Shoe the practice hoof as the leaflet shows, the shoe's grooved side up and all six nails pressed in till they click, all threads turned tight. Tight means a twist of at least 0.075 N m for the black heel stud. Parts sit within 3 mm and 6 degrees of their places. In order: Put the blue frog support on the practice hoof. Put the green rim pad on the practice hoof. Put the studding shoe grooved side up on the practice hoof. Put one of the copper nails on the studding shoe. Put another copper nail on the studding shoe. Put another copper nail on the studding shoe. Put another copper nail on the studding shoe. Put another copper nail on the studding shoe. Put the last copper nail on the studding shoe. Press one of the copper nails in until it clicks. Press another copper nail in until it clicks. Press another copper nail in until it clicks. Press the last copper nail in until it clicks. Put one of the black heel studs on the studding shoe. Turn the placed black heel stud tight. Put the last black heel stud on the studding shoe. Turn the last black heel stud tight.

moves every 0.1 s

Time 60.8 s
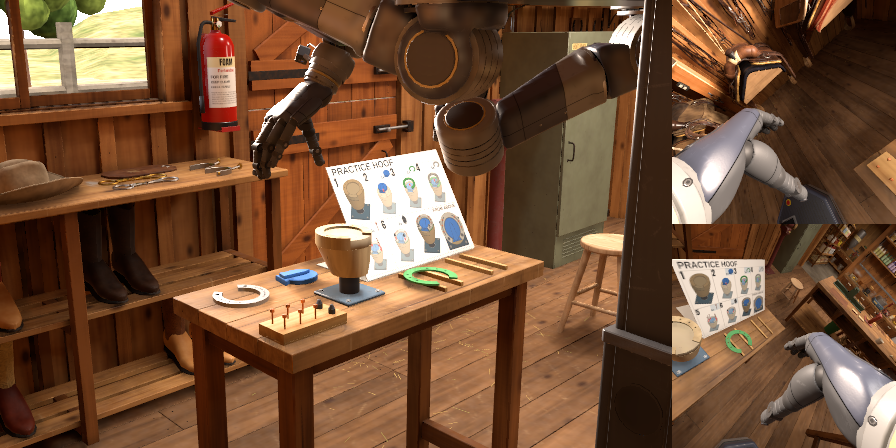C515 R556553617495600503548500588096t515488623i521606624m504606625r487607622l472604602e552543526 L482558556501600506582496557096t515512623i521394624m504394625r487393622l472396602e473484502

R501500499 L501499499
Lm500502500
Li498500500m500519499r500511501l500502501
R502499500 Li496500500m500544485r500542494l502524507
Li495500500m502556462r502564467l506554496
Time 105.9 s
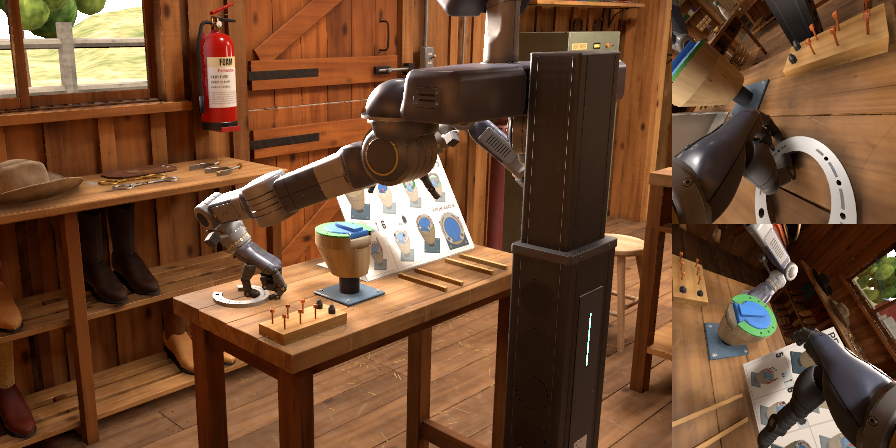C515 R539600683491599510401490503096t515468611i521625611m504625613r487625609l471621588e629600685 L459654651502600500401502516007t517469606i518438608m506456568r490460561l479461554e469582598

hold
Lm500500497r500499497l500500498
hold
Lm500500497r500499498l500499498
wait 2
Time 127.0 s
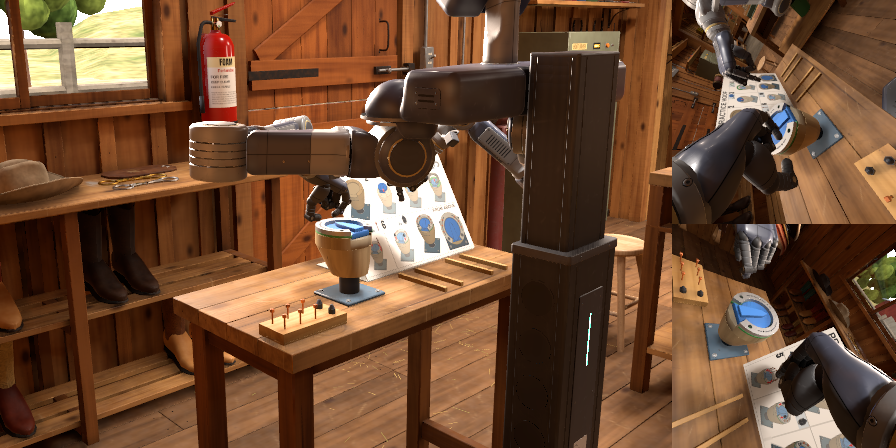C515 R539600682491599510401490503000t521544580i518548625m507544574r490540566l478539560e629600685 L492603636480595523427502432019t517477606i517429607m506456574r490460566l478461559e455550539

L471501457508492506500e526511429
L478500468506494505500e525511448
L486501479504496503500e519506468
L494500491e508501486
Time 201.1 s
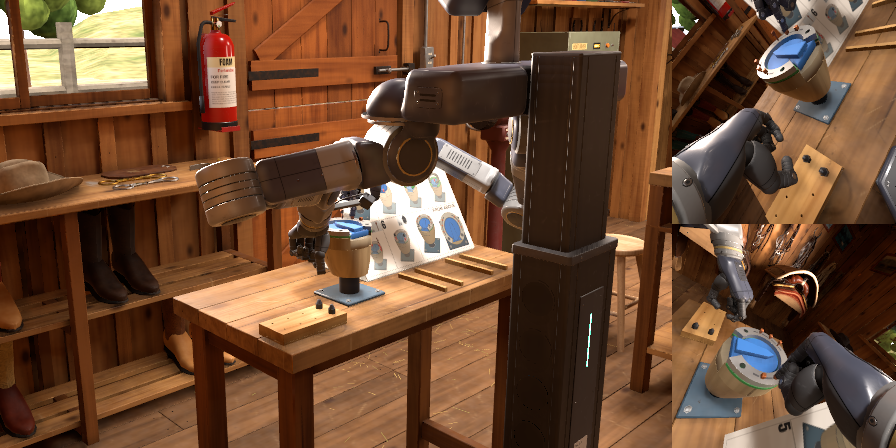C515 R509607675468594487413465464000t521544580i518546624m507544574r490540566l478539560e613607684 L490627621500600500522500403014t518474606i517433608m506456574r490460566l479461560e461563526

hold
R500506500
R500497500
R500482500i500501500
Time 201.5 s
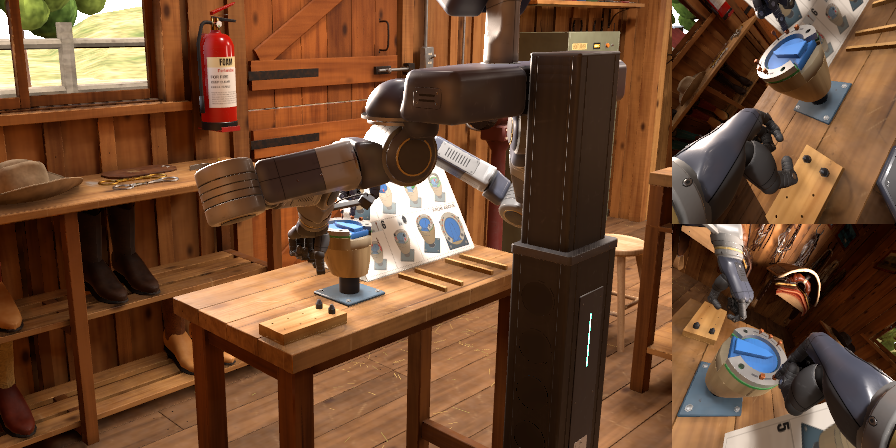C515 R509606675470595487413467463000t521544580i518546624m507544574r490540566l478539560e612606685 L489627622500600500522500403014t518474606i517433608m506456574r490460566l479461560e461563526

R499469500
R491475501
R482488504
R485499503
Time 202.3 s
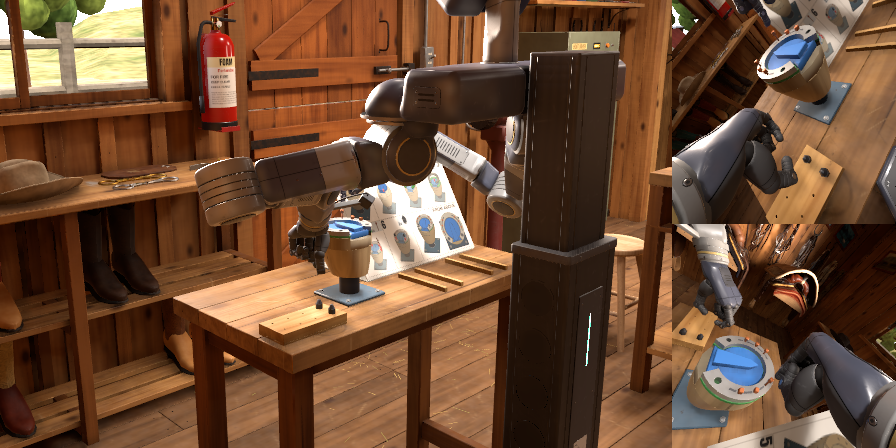C515 R503601677470595487413467463000t521544580i518545624m507544574r490540566l478539560e606601690 L490627621500600500522500403014t518474606i517433608m506456574r490460566l479461560e461563525

R501514500
R501515500
R501516499
R501518499i499502501
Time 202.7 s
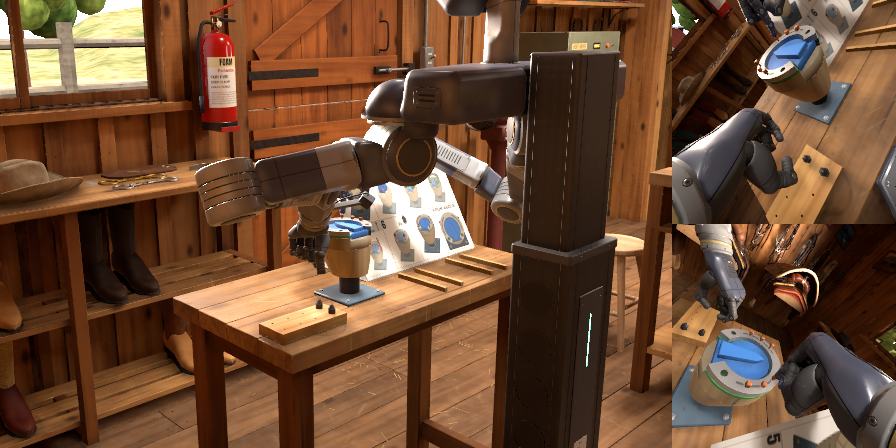C515 R503607677469594487413467464000t521544580i518546624m507544574r490540566l478539560e607603688 L490627621500600500522500403014t518474606i517433608m506456574r490460566l479461560e461563525

R501517500
R501514500
Ri499503501
hold
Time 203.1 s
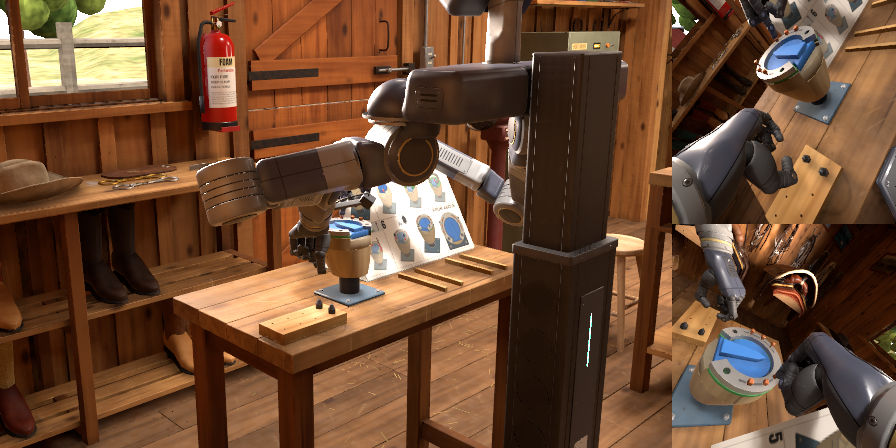C515 R503607677468594487414465464000t521544580i517548624m507544574r490540566l478539560e608605687 L490627621500600500522500403014t518474606i517433608m506456574r490460566l479461560e461563526

hold
hold
hold
R499516499
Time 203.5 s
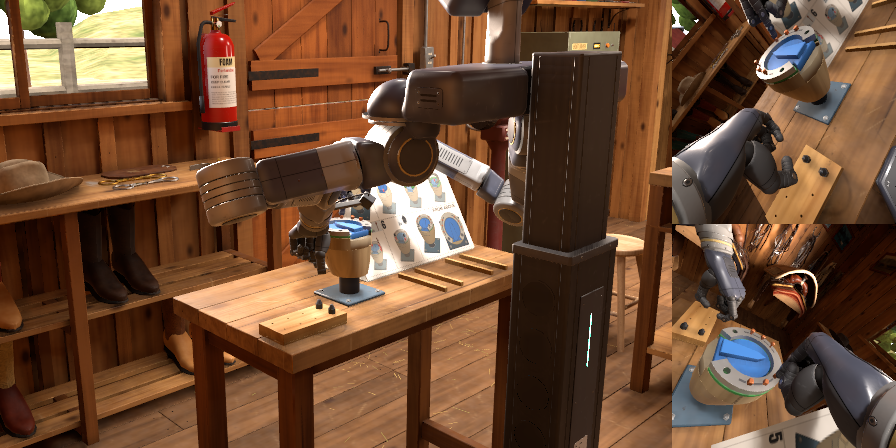C515 R503607677468594487414465464000t521544580i517548625m507544574r490540566l478539560e608605687 L490627621500600500522500403014t518474606i517433608m506456574r490460566l479461560e461563526

R499518499i500501500
R499520499
R498521499
Ri499502500
Ri499503501
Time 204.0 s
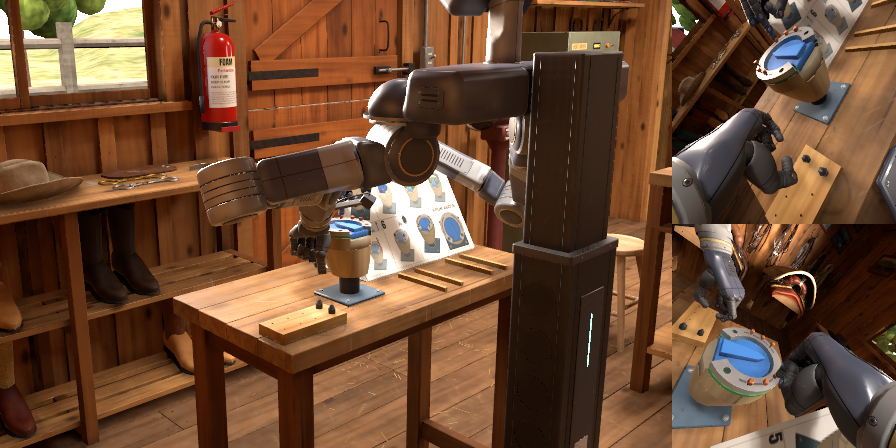C515 R504607677466593487414464464000t521544580i517550625m507544574r490540566l478539560e608605686 L490627621500600500522500403014t518474606i517433608m506456574r490460566l479461560e461563526

Ri499504501
Ri500498500
hold
Ri500497499
R498521500
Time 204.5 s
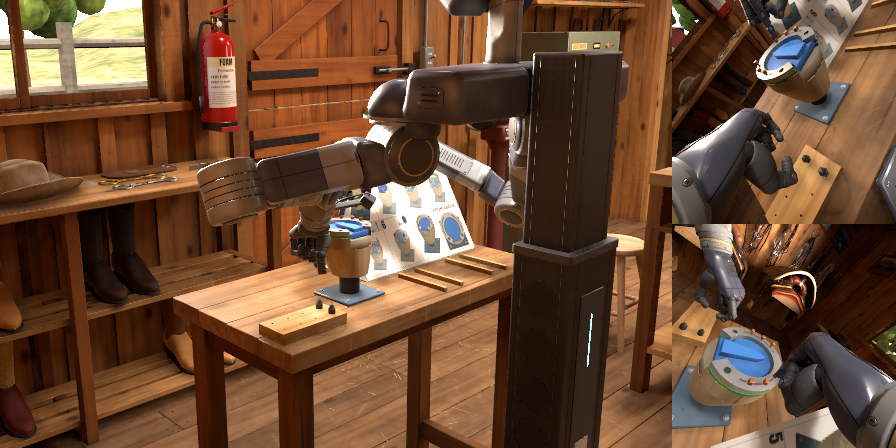C515 R504607677467593487414464464000t521544580i517549625m507544574r490540566l478539560e608605686 L490627621500600500522500403014t518474606i517433608m506456574r490460566l479461560e461563526

hold
Ri500501500
R499520499i500501500
R499515499
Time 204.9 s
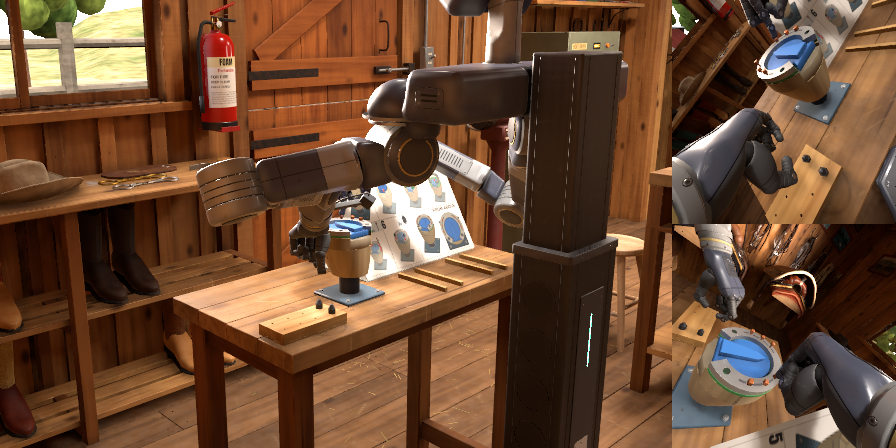C515 R503607677467593487414464464000t521544580i517547624m507544574r490540566l478539560e608605686 L490627621500600500522500403014t518474606i517433608m506456574r490460566l479461560e461563526

R499506499
R499489500
R498471498e492479518
R489471488i500501501
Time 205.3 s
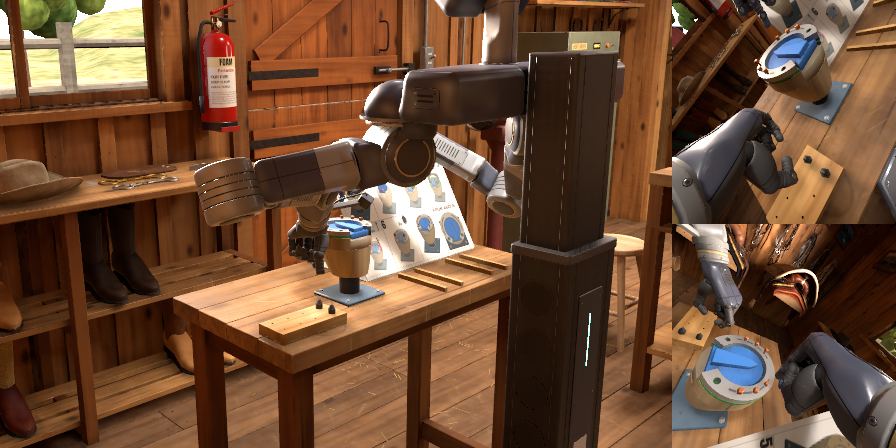C515 R502600676470595487413467464000t521544580i518546624m507544574r490540566l478539560e606601691 L489627622500600500522500403014t518474606i517433608m506456574r490460566l479461560e461563526

R479485477
R473495472
R472498474i500501500
R482502484
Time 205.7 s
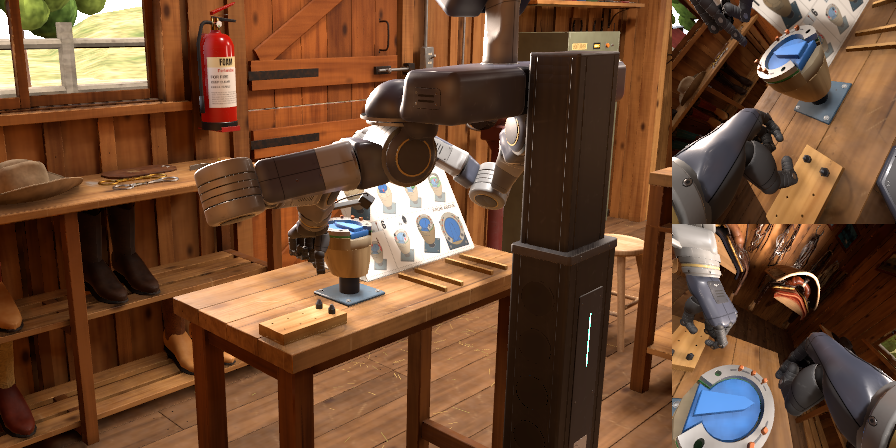C515 R490597665470595487413468463000t521544580i518547624m507544574r490540566l478539560e594596693 L489627621500600500522500403014t518474606i517433608m506456574r490460566l479461560e461563525

R495506494
R502508499i500499500
R503508500i500498500
R501510500i500499500
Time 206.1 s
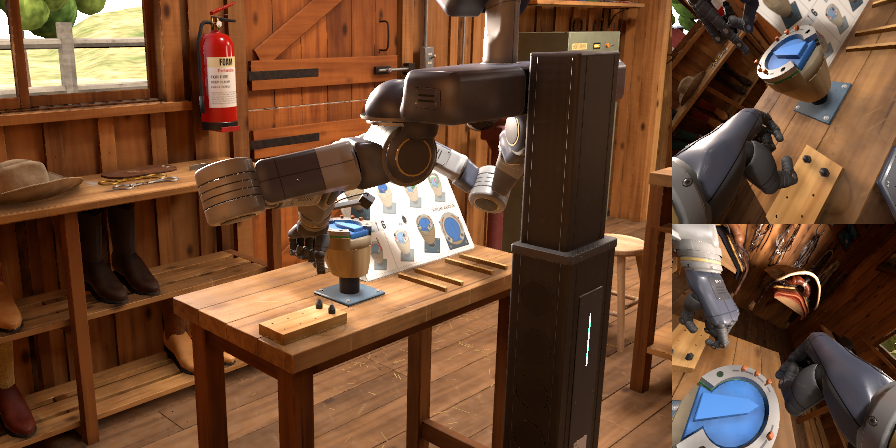C515 R490601665470594487413467463000t521544580i518546624m507544574r490540566l478539560e594598692 L490627621500600500522500403014t518474606i517433608m506456574r490460566l479461560e461563525

R500514500i500501500e504504497
R501515499
R502515500
R502515500
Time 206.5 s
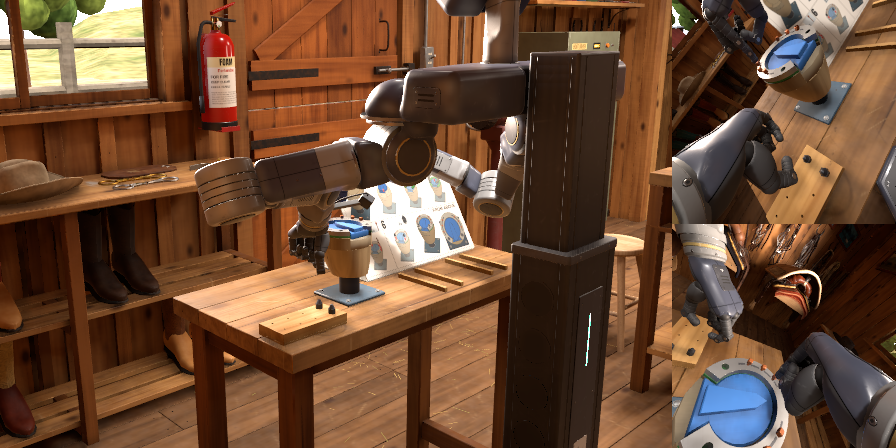C515 R490607664469594487413467463000t521544580i518546624m507544574r490540566l478539560e596601690 L490627621500600500522500403014t518474606i517433608m506456574r490460566l479461560e461563525

R501517500i499502501
R501514500
Ri499502501
Ri499502501
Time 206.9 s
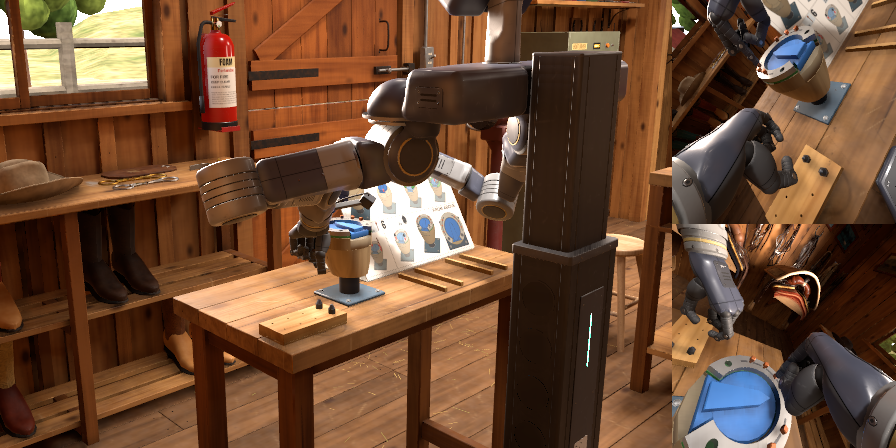C515 R490607665468594487414465464000t521544580i517548625m507544574r490540566l478539560e597602689 L490627621500600500522500403014t518474606i517433608m506456574r490460566l479461560e461563526

Ri500501500
Ri500501500
hold
Ri499503501
R501506499
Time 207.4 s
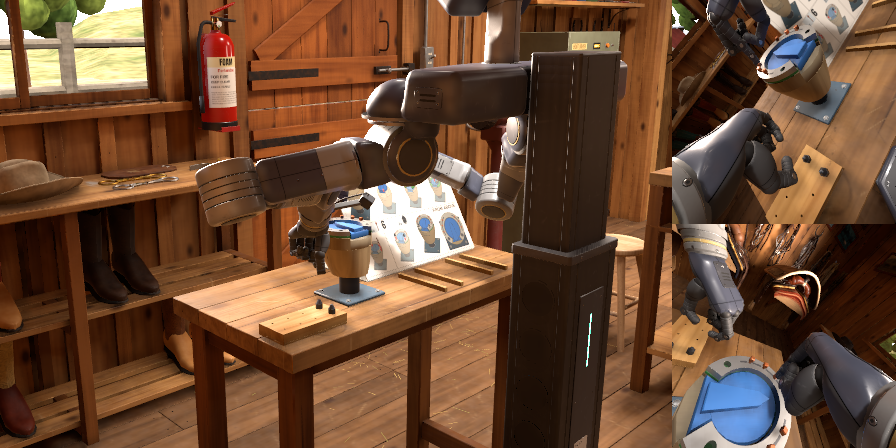C515 R490607664468594487413466464000t521544580i517547624m507544574r490540566l478539560e597602689 L490627621500600500522500403014t518474606i517433608m506456574r490460566l479461560e461563526

R501498500
R500484500
R500470498
R503473487i500499500
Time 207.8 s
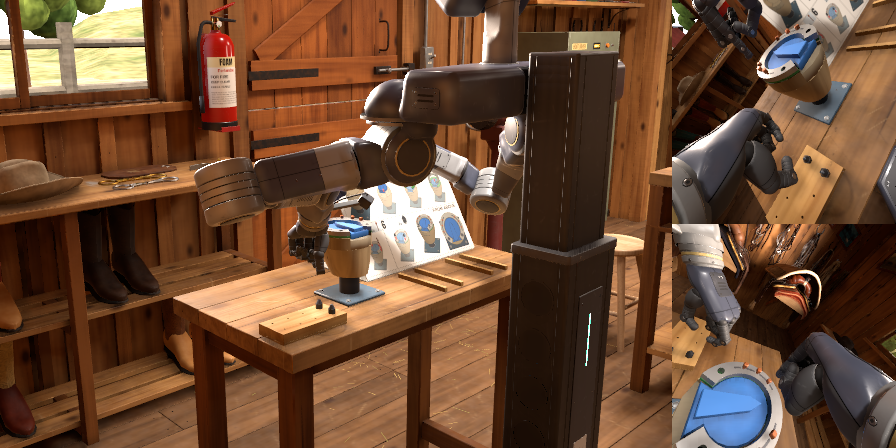C515 R490601665470595487413467463000t521544580i517549625m507544574r490540566l478539560e594598692 L489627622500600500522500403014t518474606i517433608m506456574r490460566l479461560e461563525

R505486477e495493504
R504498483
R502505494
R501508500
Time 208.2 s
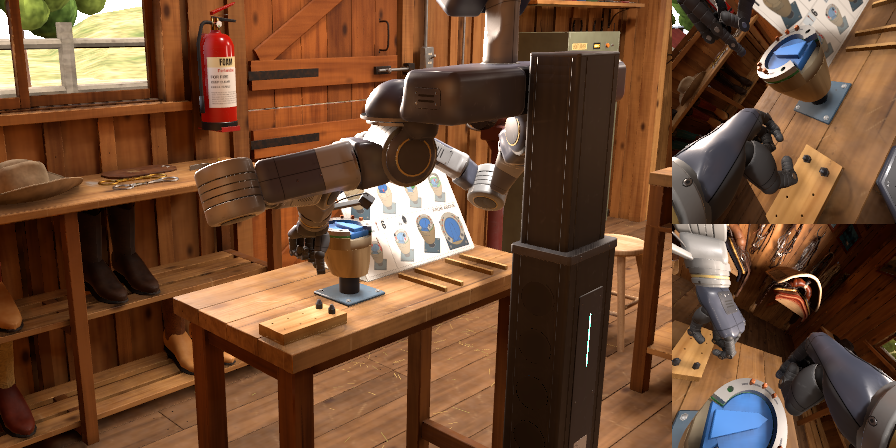C515 R491598658470595487413467463000t521544580i517548624m507544574r490540566l478539560e593597692 L490627621500600500522500403014t518474606i517433608m506456574r490460566l479461560e461563525

R501509501
R501511500
R501513499
R501514499
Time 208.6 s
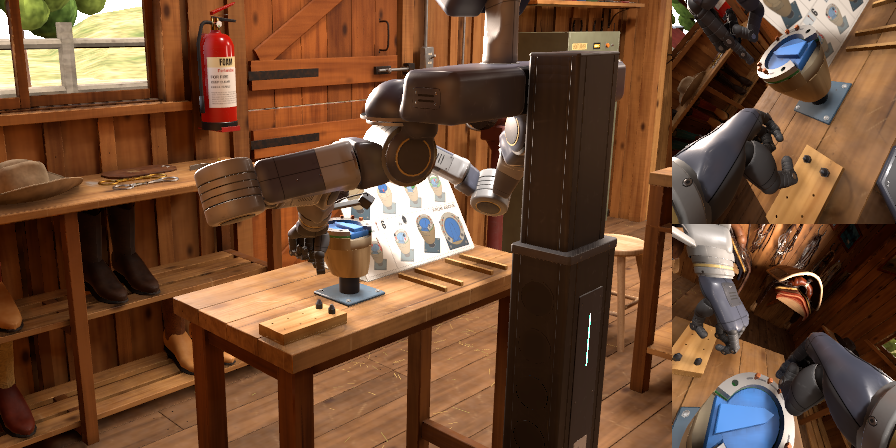C515 R491603658470595487413467463000t521544580i517548624m507544574r490540566l478539560e595600690 L490627621500600500522500403014t518474606i517433608m506456574r490460566l479461560e461563525

R501515500
R501515500
R502515500
R502513500
